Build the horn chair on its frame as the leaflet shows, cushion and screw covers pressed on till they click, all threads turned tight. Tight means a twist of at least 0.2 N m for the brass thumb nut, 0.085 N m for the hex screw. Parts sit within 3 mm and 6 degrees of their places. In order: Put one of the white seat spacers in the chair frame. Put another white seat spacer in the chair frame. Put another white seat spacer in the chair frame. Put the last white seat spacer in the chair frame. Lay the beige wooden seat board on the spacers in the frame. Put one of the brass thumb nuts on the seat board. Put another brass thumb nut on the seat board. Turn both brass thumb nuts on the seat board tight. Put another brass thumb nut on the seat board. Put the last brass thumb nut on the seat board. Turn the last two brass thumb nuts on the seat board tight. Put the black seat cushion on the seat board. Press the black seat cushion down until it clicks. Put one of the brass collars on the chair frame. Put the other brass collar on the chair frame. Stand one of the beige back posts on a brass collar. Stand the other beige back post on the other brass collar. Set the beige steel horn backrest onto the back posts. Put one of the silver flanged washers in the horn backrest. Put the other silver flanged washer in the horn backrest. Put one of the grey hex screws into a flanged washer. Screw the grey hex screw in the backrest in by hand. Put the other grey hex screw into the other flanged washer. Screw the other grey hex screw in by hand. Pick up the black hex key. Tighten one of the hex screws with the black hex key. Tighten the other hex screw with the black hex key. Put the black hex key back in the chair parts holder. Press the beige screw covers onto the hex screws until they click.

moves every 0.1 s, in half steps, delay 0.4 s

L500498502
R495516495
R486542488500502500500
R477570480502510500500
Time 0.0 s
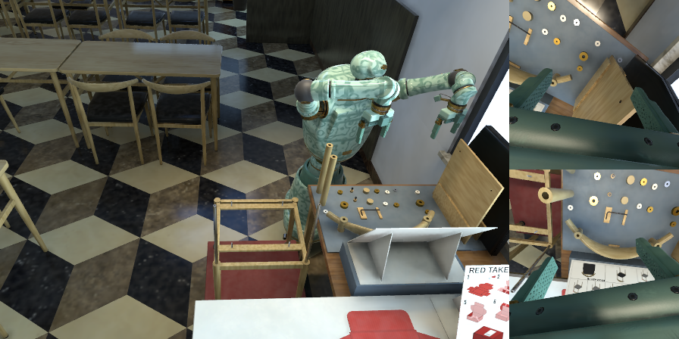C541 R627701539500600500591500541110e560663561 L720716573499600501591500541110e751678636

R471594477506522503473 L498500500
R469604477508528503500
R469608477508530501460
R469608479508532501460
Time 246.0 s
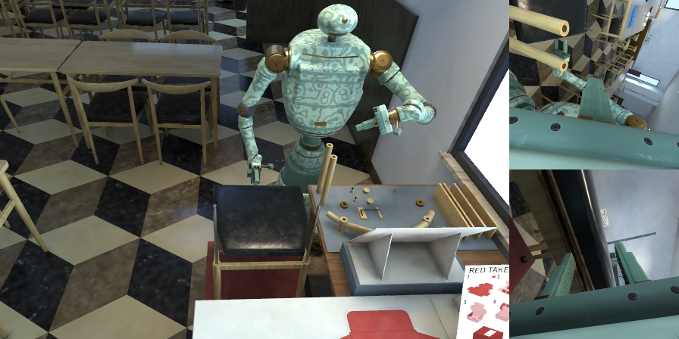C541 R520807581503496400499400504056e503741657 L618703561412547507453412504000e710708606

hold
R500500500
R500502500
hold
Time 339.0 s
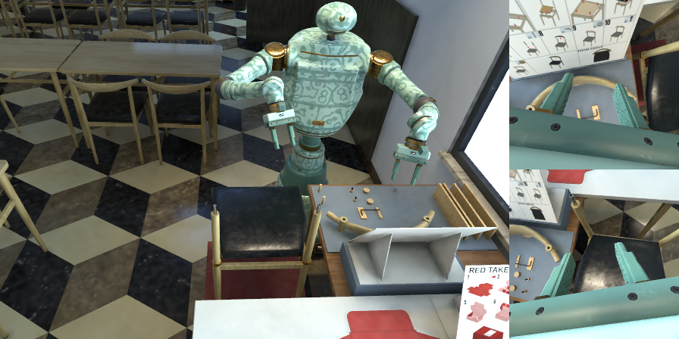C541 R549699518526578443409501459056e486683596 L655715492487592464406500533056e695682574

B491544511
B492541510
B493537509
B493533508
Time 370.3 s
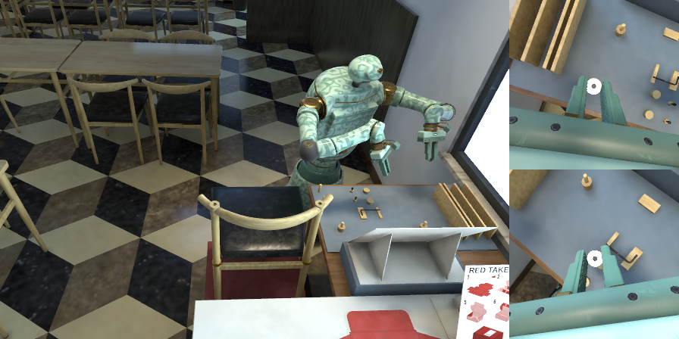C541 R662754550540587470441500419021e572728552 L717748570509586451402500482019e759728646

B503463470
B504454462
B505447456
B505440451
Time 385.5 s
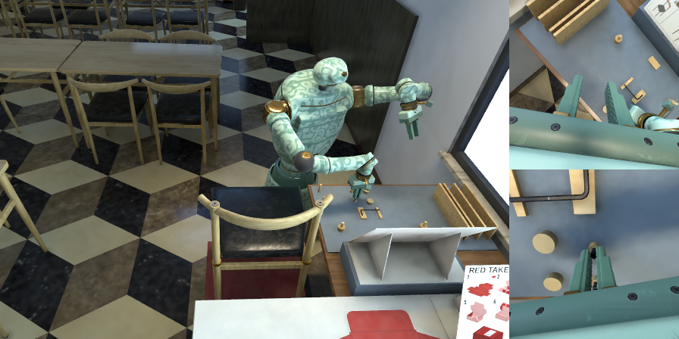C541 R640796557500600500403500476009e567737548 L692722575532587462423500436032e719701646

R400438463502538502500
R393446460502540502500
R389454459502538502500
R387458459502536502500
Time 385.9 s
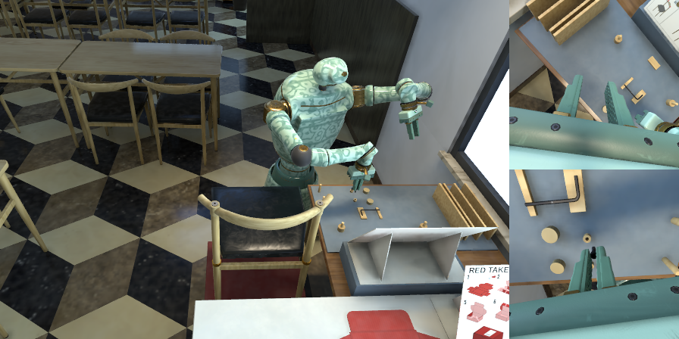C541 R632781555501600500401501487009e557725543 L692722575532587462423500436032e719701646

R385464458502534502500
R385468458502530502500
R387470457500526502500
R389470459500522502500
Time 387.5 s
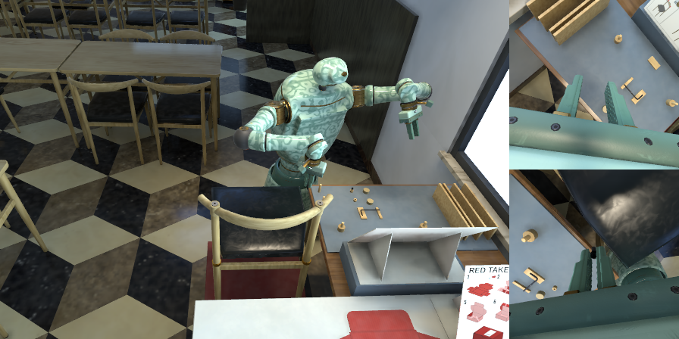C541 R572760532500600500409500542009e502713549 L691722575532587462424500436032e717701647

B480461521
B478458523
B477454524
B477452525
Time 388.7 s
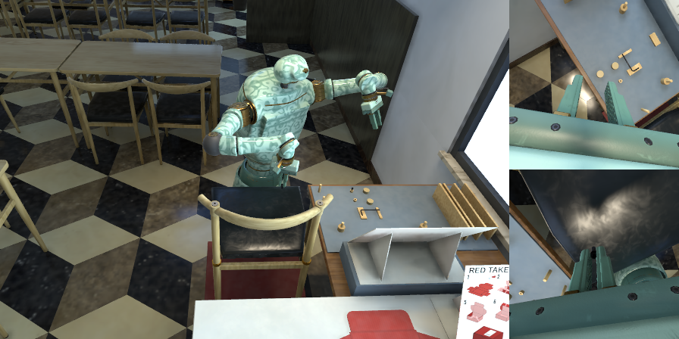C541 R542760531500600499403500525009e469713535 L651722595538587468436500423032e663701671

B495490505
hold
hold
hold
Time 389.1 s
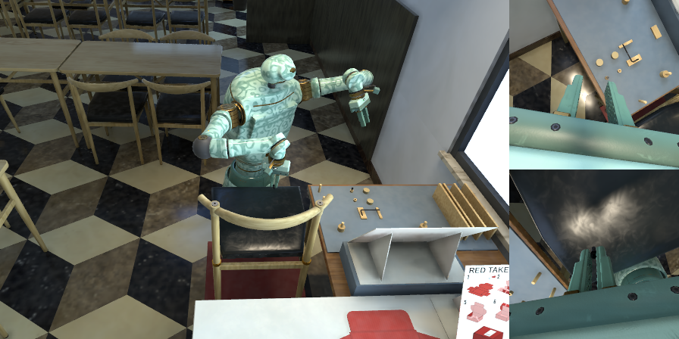C541 R534760530500600500402500520009e462713531 L640722599540587470440500420032e650701675

hold
hold
R500492502 L500492502
R498478502e499484504 L497478504e495472509
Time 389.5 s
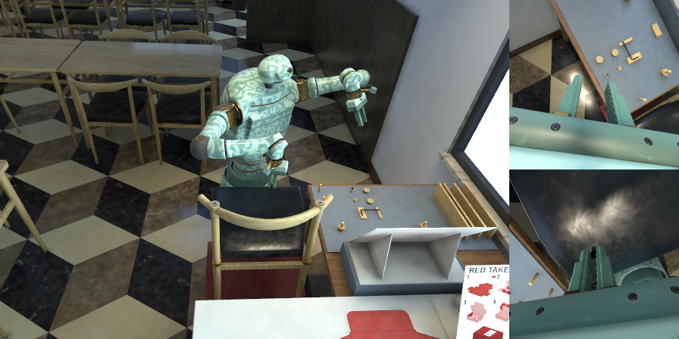C541 R533760530500600500402500520009e461713530 L639722599540587470440500420032e649701675

R498462502e499470510 L495462503e488454512
R497450504498500498500e498458512 L495448505498500498500e486446512
R497444504e498454512 L497444504e486446510
R500448500e500456510 L500446500e487448508
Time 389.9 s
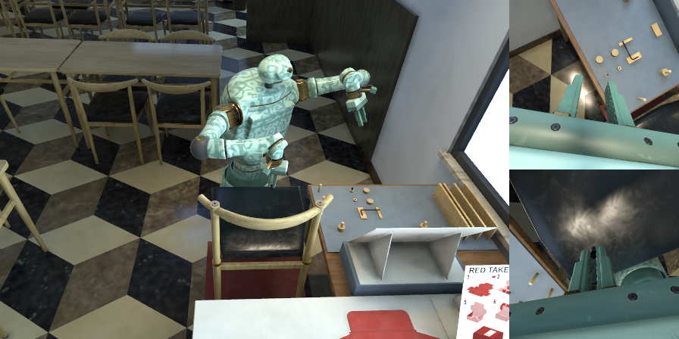C541 R533759530500600500402500520009e461711531 L639721599540587470440500420032e648699675

R500458500e503462509 L500458500e491460505
R500460500e503462509 L500460502e491460505
R500458500e500460510 L500458502e491458507
R498458502e500458510 L500458500e491456507
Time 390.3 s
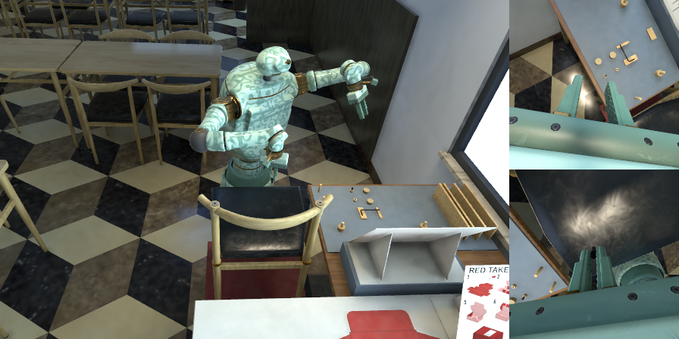C541 R533747530501600499402501520009e461702533 L639710600541586470440500420032e645687677

R498456500e500456510 L500456498e489454504
R500460500e503462509 L500460500e491460505
R500466500e505466507 L500466500e493464503
R500474500500500502500e503468507 L500474498500500502500e495468503
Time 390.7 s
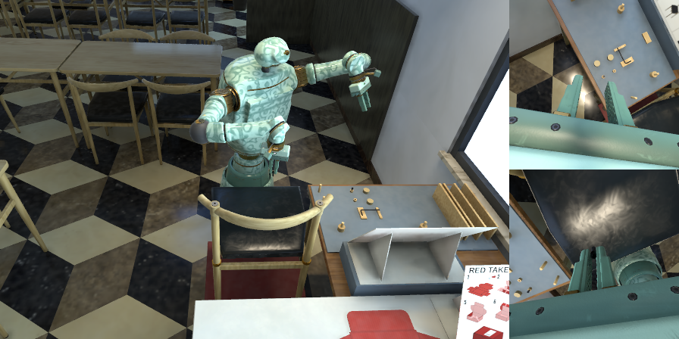C541 R533739530501600499402501520009e461693535 L639701600541586470440500420032e643677679

R500488500 Le497480504
L502498500
hold
L500498500
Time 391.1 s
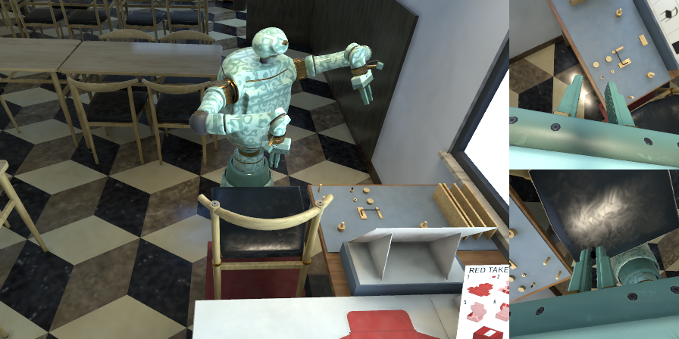C541 R533730530500600499402501520009e462685537 L639693599540586470440500420032e642669679

hold
R498496502
R484492485
R465484464500502500500
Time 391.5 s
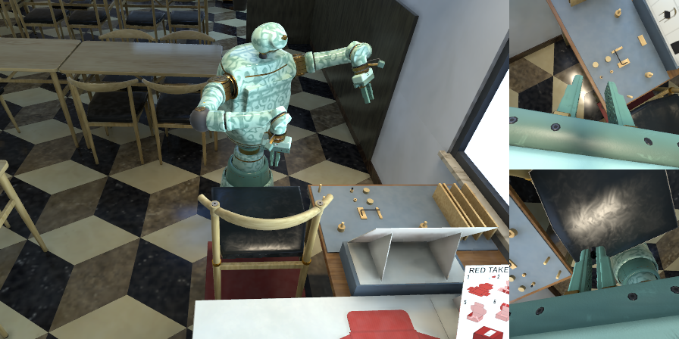C541 R533730530500600499402500520009e462684537 L640692599540587470440499420032e642669680

R444476443500504500500
R430470429500504500500
R423468422500506500500
R421468419500508500500
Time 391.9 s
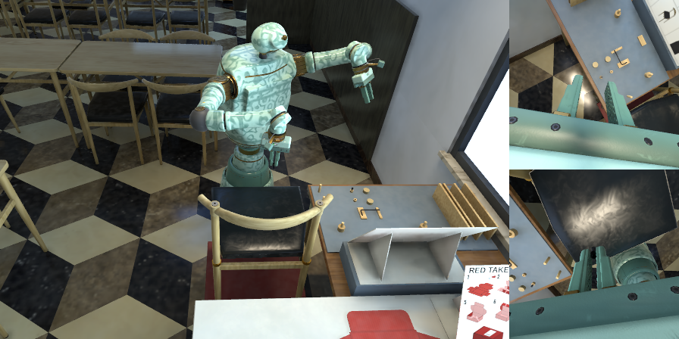C541 R531729528500600499402500520009e459684538 L639692599540587470440499420032e642669680

R421468419500510502500
R421470419500510502500
R419472419498512502500
R419472419498516502500
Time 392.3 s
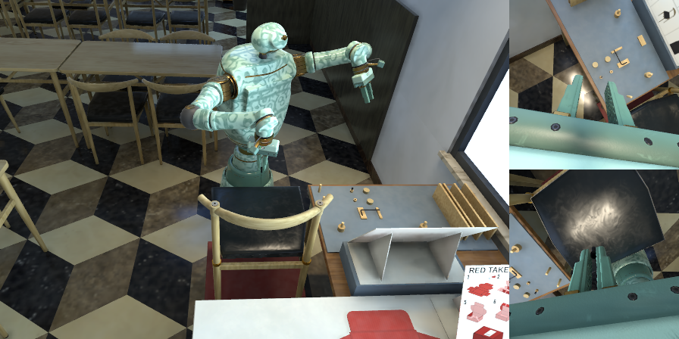C541 R516723512501600500403501524009e450684540 L639692599540587470440499420032e642669680

R419476417498520502500
R421480417498524502500
R425488422498530502500
R432498429498532502500
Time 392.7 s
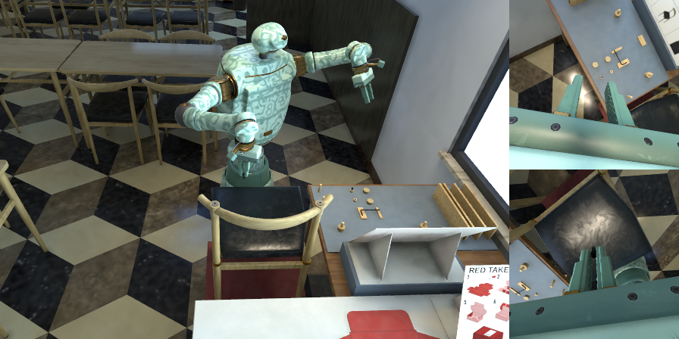C541 R499717494500600501405500532009e448682541 L639692599540587470440499420032e642669680

R451510450498524502500
R475518476498512502500
R491520491
R498518498
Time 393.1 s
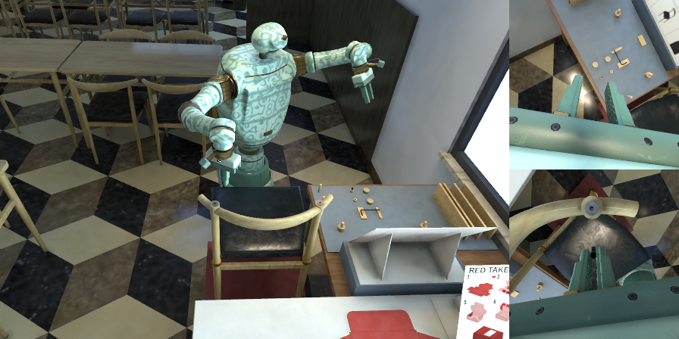C541 R482713477501600501413500550009e455680539 L639692599540587470440499420032e642669680

R500510500
hold
hold
R507504497
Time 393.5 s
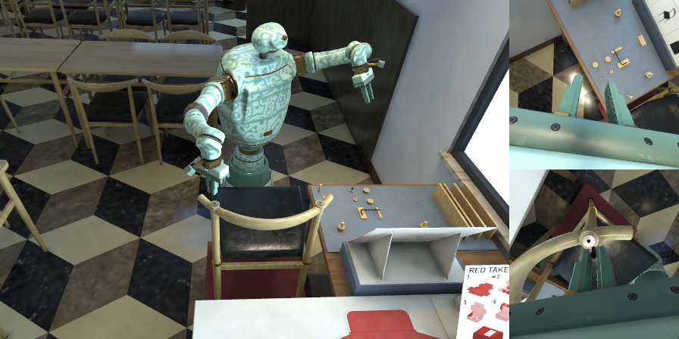C541 R477717472500600500418500557009e456682539 L639692599540587470440499420032e642669680

R513508494
R511514496
R504514499
R498508500
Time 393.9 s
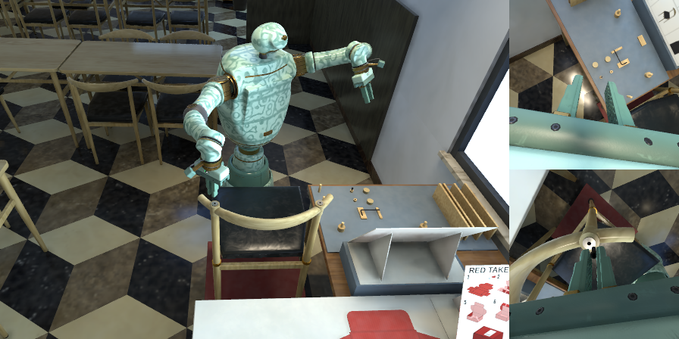C541 R477718472500600500418500557009e457682538 L639692599540587470440499420032e642669680

hold
hold
hold
R500502502502500502500
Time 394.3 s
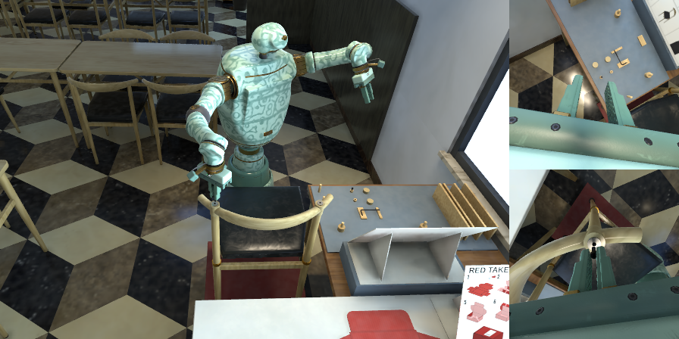C541 R479721471500600500418500557009e458683538 L639692599540587470440499420032e642669680

R500504502501500506500
R500508500501500508500
R500510500
R500510500
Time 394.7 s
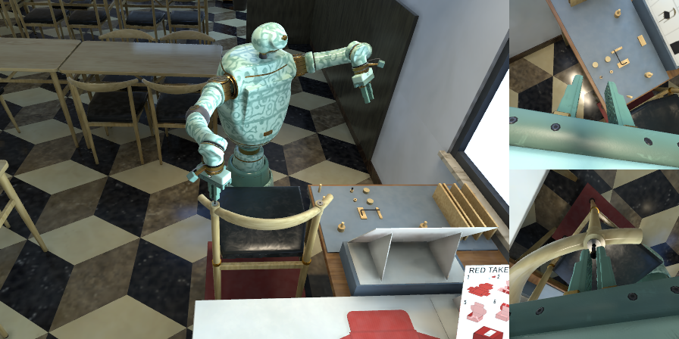C541 R479721471500600500418500557009e458683538 L639692599540587470440499420032e642669680

R500510502
R500510502
R500510500
R500510500
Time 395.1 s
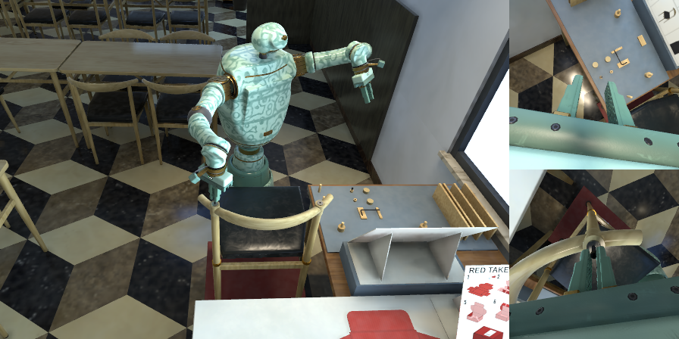C541 R479724471496600501418496557009e460684538 L639692599540587470440499420032e642669680

R500498500
R500494500
hold
hold
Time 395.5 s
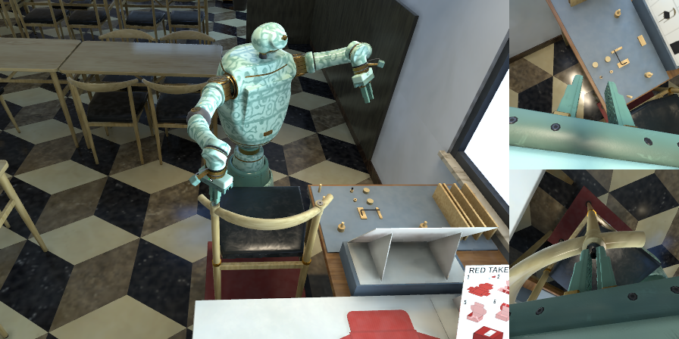C541 R479726471496600501418496557009e459686538 L639692599540587470440499420032e642669680

hold
hold
hold
R500502502
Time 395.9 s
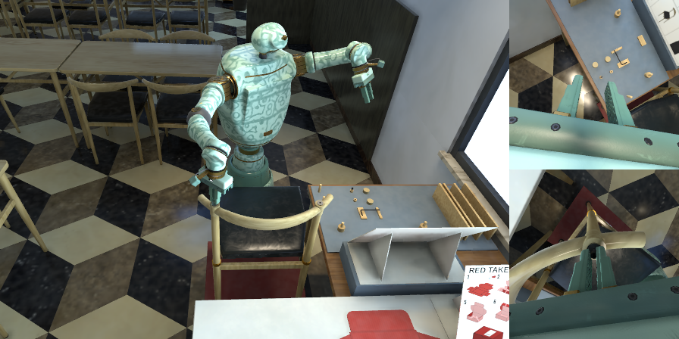C541 R479726471496600501418496557009e459685538 L639692599540587470440499420032e642669680

R500508502
R500512500
R500510500
R500498500
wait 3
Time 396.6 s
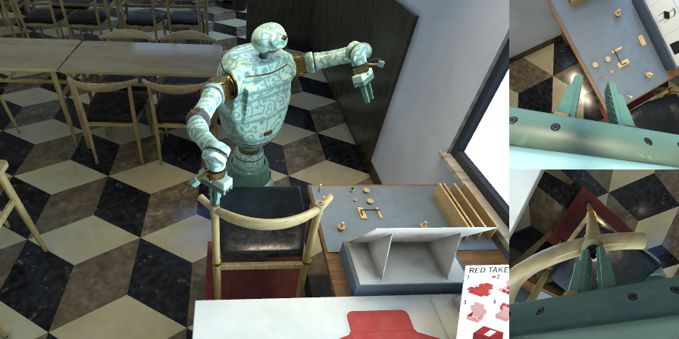C541 R479727471496600501418496557009e458686538 L639692599540587470440499420032e642668680

hold
hold
R502498500500500500511
hold
hold
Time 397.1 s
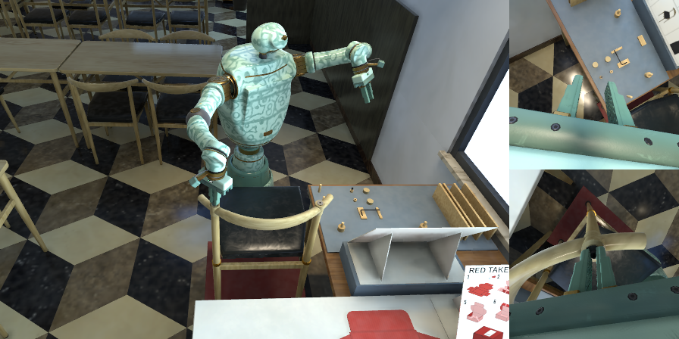C541 R479727471496600501418496557009e458686538 L639692599540587470440499420032e642669680

R500500500
hold
R500498502499500496500
R500498502497500491500
hold
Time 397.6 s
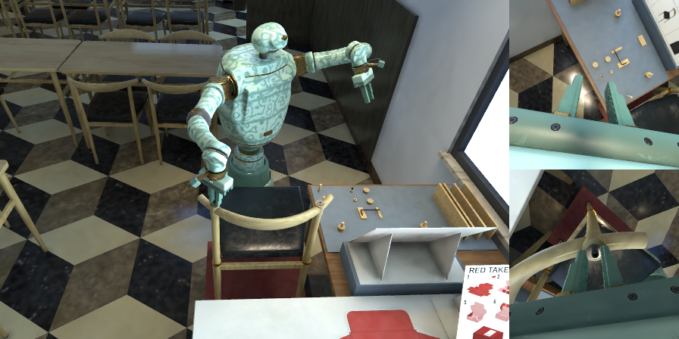C541 R479727471496600501418496557020e459686538 L639692599540587470440499420032e642669680

hold
R500498500500500498500
hold
hold
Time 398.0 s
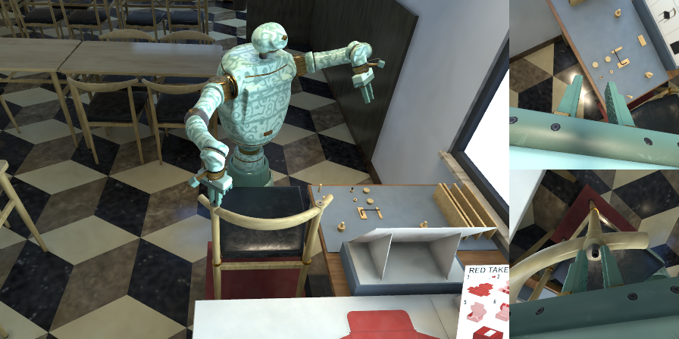C541 R479727471500600500418500557020e456687538 L639692599540587470440499420032e642669680

R500500502500500500481
hold
hold
hold
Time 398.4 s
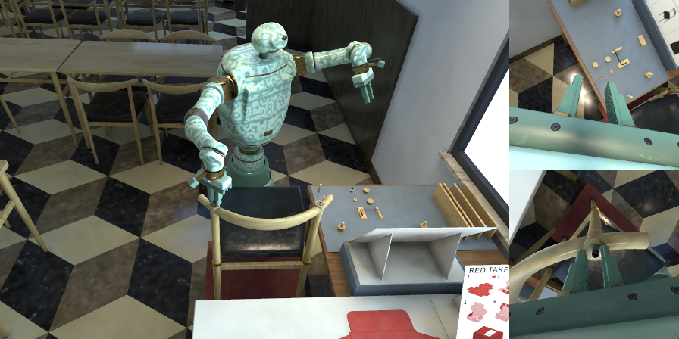C541 R479727471501600500418500557020e456686538 L639692599540587470440499420032e642669680

R502500500500504500500
R502500500500538500500
R502500500500580500500
R502500500500600500500
R502500500500606500500
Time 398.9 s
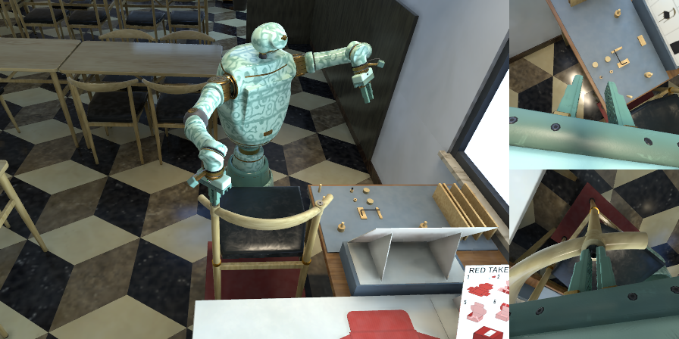C541 R479727471500600500418500557008e456687538 L639692599540587470440499420032e642669680

R502500500500606498500
R502500500500604498500
R502500500500606500500
R502500500500604500500e500486502
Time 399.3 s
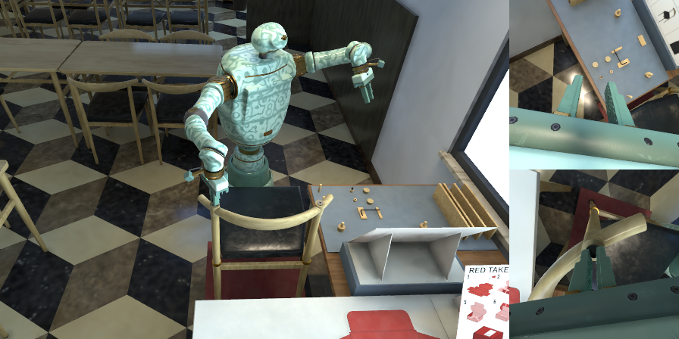C541 R479727471500600500463500593008e456686538 L639692599540587470440499420032e642669680

R502498500500604498500
R502498500500604498500
R502498502500604500500
R502498502500602500500
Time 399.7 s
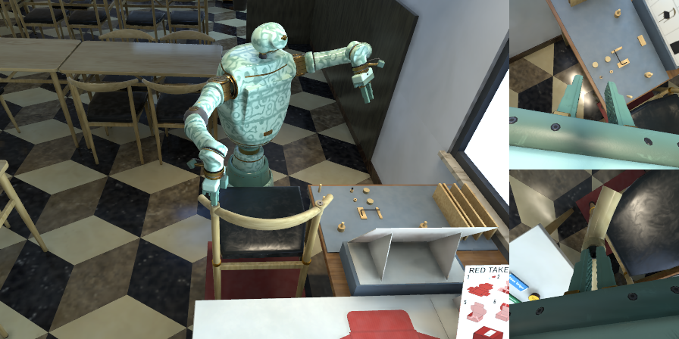C541 R479727471500600500541500591008e456684538 L639692599540587470440499420032e642668680

R502498502500604498500
R502498502498606498500
R502498502500604500500
R504498501500604498500e502484502
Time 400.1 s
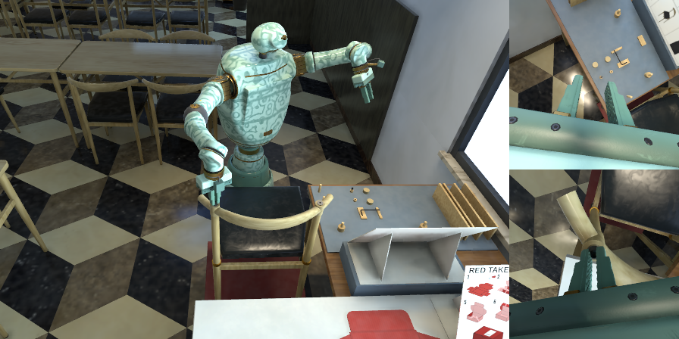C541 R479727471500600500593500536008e456682539 L639692599540587470440499420032e642668680

R504498501500604498500
R504498501500604498500
R504498501500604500500
R504498501498604500500
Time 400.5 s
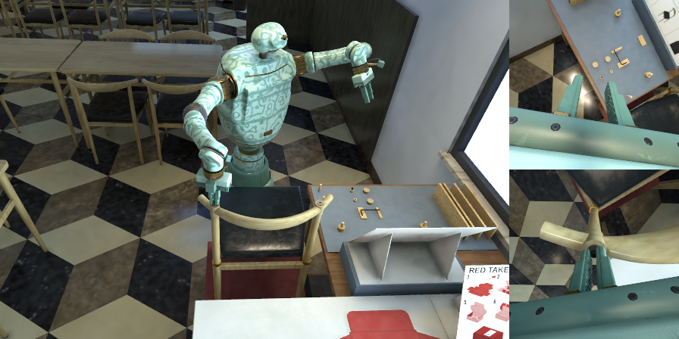C541 R479727471500600501591501459008e456680539 L639692599540587470440499420032e642668680

R504498501498604498500
R504498501498594498500
R504498501500522498500
R504498501500444500500
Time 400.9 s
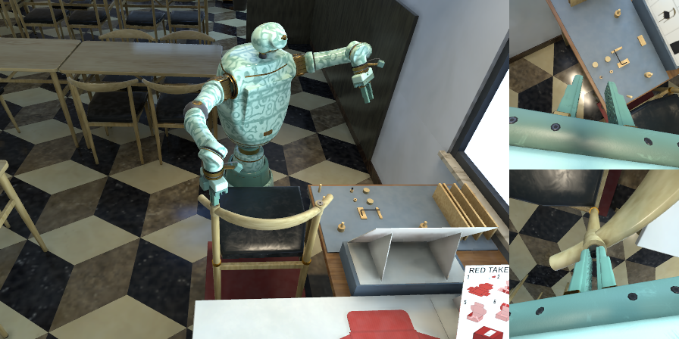C541 R479727471499600501535501406008e456679539 L639692599540587470440499420032e642668680

R504498501500438500500
hold
hold
hold
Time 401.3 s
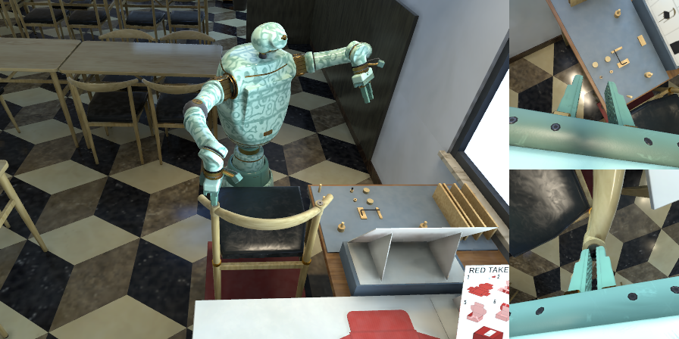C541 R479727471500600501499501400008e456679539 L639692599540587470440499420032e642668680

R500498500500500500500
hold
hold
hold
R500500500500500500500
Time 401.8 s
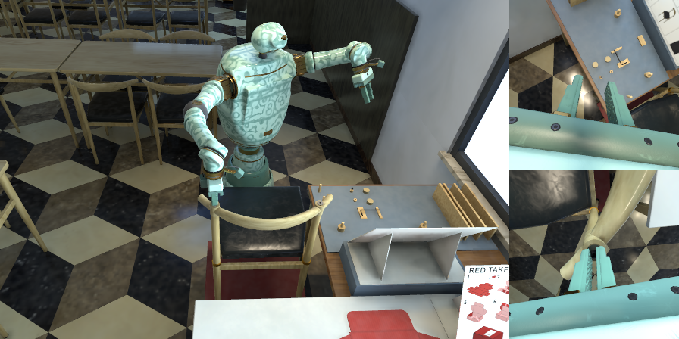C541 R479727471500600501518501402008e456679539 L639692599540587470440499420032e642668680

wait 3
R502498500498450498511
R504498501500402498500
R502498500500388500500
R500500500500390500500
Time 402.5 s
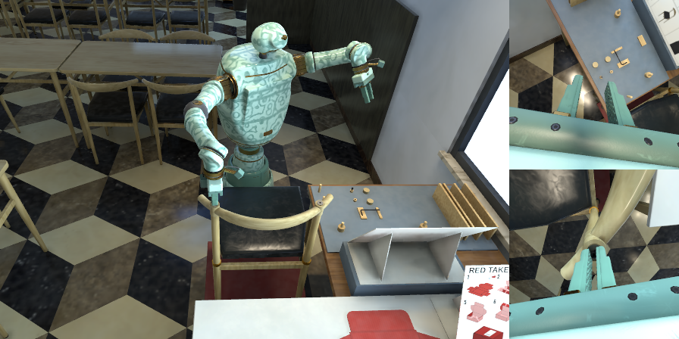C541 R479727471499600501518501402008e456679539 L639692599540587470440499420032e642668680

R500500502500388500500
R498500502500388500500
R498498502500390502500
R500500502500390502500e500502500
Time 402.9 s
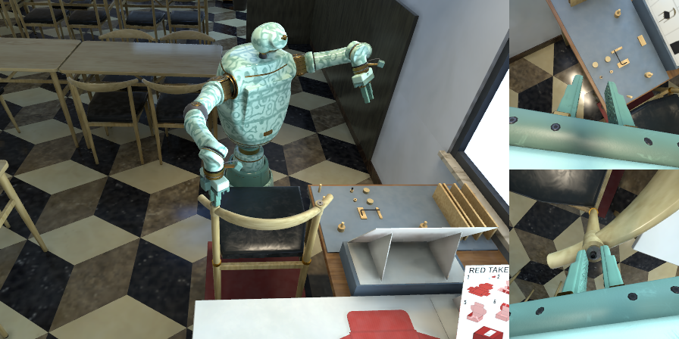C541 R479727471500600500575500434019e456681539 L639692599540587470440499420032e642668680

R500500502500390500500
R500498500500390500500
R498498500500390500500
R500500502500388500500
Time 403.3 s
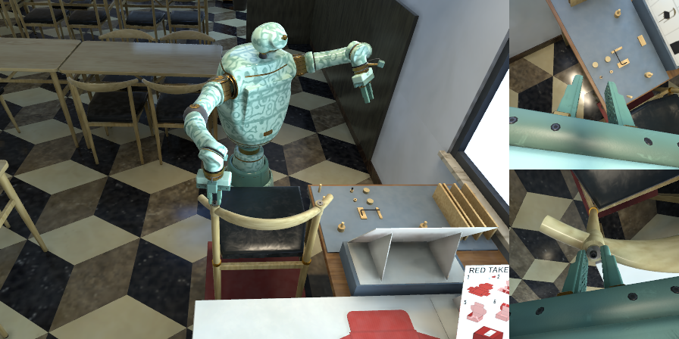C541 R479727471500600500599500512019e456683539 L639692599540587470440499420032e642668680

R500500502500388500500
R500498502500390500500
R500500500498390500500
R500500500498388500500
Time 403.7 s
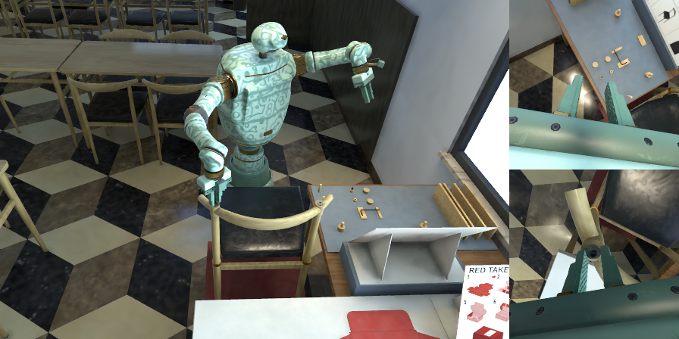C541 R479727471500600501558499581019e456685538 L639692599540587470440499420032e642668680

R498500502500388502500e500502500
R500498502500390502500
R500498500500390500500
R500498500500388500500
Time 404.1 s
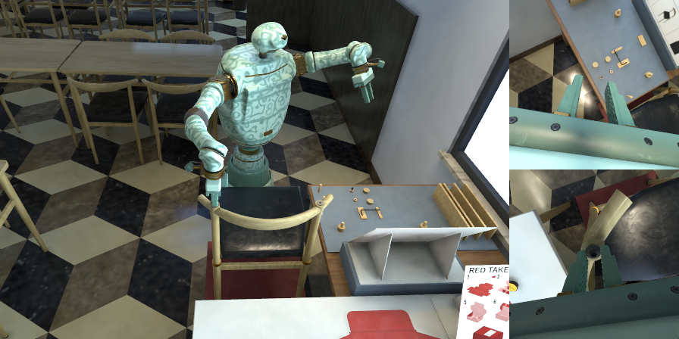C541 R479727471501600500478500598019e456687538 L639692599540587470440499420032e642668680

R500500500500388500500
R500500502500388500500
R500500502500390500500
R500498502500390500500
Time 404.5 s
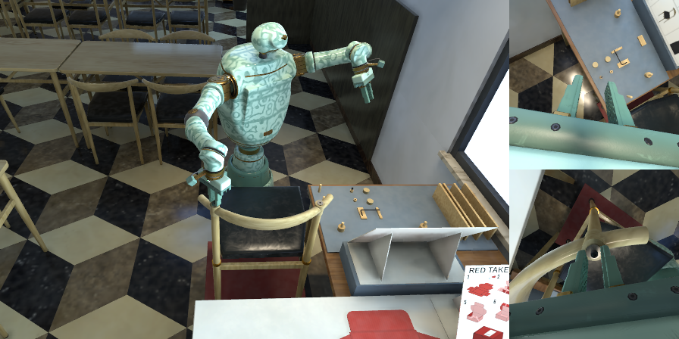C541 R479727471500600501413500549019e457688538 L639692599540587470440499420032e642668680

R500498500500388500500
R500498500500404498500
R498500502500482500500e494494501
R500500502500566500481
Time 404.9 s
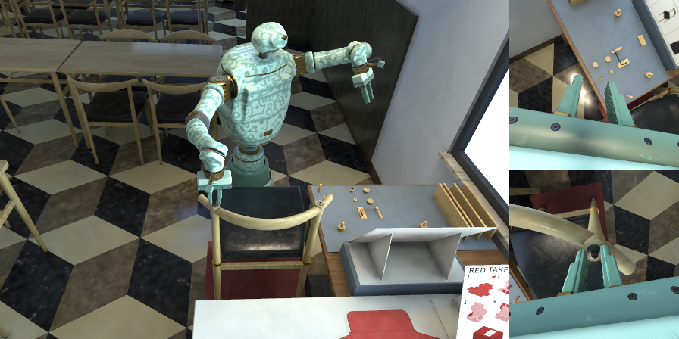C541 R479727471500600501405500468019e458690538 L639692599540587470440499420032e642668680

R498498500500604500500
R500498500500612500500
R502498500498612500500
R502498500498610500500
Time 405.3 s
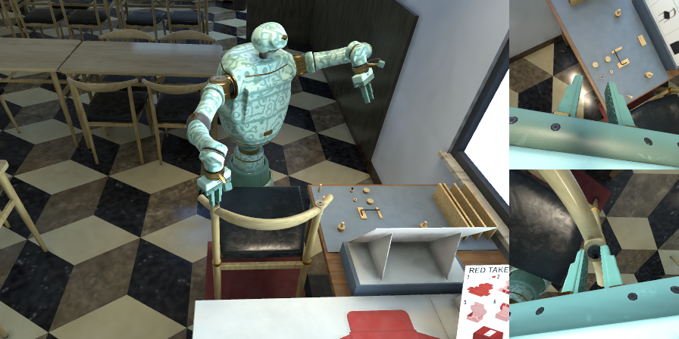C541 R479727471500600501423500436019e458689538 L639692599540587470440499420032e642668680

R502498500500610500500
R502498500500612500500
R502498500500612500500
R502498500500612498500
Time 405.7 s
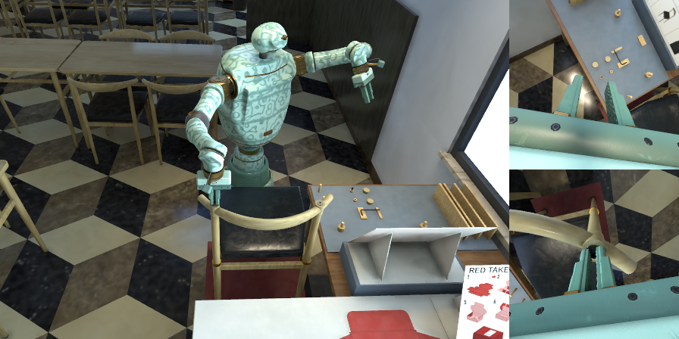C541 R479727471500600500401500514008e457688538 L639692599540587470440499420032e642668680

R502498500500610500500e495486503
R502498500500610500500
R502498500500610500500
R502498500498612500500
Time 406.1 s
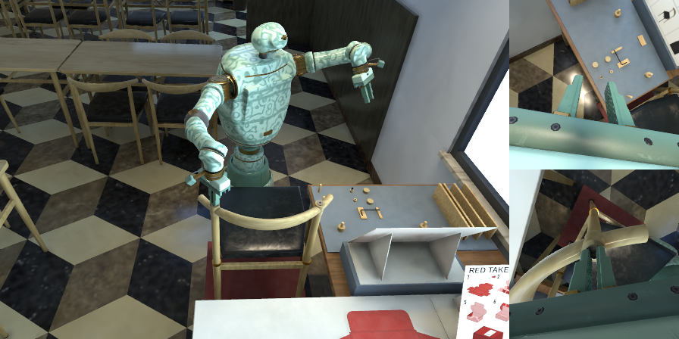C541 R479727471500600501445499583008e457687538 L639692599540587470440499420032e642668680

R502498500498612498500
R502498500500610498500
R502498500500610498500
R502498500500612500500
